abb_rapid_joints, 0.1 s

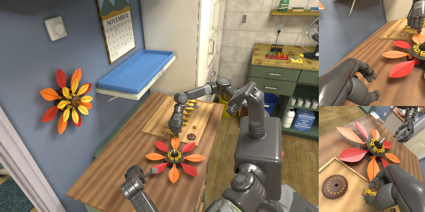R joints 111 49 -96 100 120 -64 -46, 491 -137 41, 0 -4 -100, -2 100 -4, 8, tips 16 31 124, 16 63 125, 6 44 74, -10 40 66, -22 39 60. L joints 66 63 -39 100 102 -65 -6, 533 249 63, -8 -37 -93, -78 60 -17, 26, tips 15 -26 124, 24 -68 126, 6 -67 125, -10 -40 66, -21 -39 60. Torso joints 146. Base. Camera 145 752 920, 38 -73 -57, -90 -42 -6
T_ROB_R: MoveAbsJ [111.4,49.0,-96.2,100.4,120.0,-63.5,-46.2], vmax, fine, tool0;
T_ROB_R: g_MoveTo 7.6;
T_ROB_R: Set_thumb [15.5,30.6,124.4];
T_ROB_R: Set_index [15.6,62.7,125.2];
T_ROB_R: Set_middle [6.4,43.7,74.1];
T_ROB_R: Set_ring [-9.8,40.3,66.1];
T_ROB_R: Set_little [-21.7,39.0,59.9];
T_ROB_L: MoveAbsJ [66.1,62.8,-39.1,99.9,102.4,-65.4,-6.3], vmax, fine, tool0;
T_ROB_L: g_MoveTo 26.4;
T_ROB_L: Set_thumb [15.0,-26.1,124.5];
T_ROB_L: Set_index [23.5,-67.5,125.7];
T_ROB_L: Set_middle [6.2,-67.4,125.1];
T_ROB_L: Set_ring [-9.7,-40.0,66.3];
T_ROB_L: Set_little [-21.3,-39.1,59.7];
Set_torso [145.5];
Set_base [0.0,0.0,0.0];

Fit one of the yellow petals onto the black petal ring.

T_ROB_R: MoveAbsJ [110.9,49.0,-96.3,100.4,119.6,-63.1,-46.4], vmax, fine, tool0;
T_ROB_R: g_MoveTo 7.9;
T_ROB_R: Set_thumb [15.6,30.4,124.4];
T_ROB_R: Set_index [15.5,63.2,125.2];
T_ROB_R: Set_middle [6.4,43.6,74.1];
T_ROB_R: Set_ring [-9.7,40.4,66.5];
T_ROB_R: Set_little [-21.5,39.0,60.0];
T_ROB_L: g_MoveTo 26.5;
T_ROB_L: Set_thumb [15.2,-26.5,124.1];
T_ROB_L: Set_index [23.6,-67.6,126.0];
T_ROB_L: Set_middle [6.2,-67.5,125.1];
T_ROB_L: Set_ring [-9.7,-40.0,66.6];
T_ROB_L: Set_little [-21.0,-39.3,59.8];
Set_base [0.2,0.0,0.0];
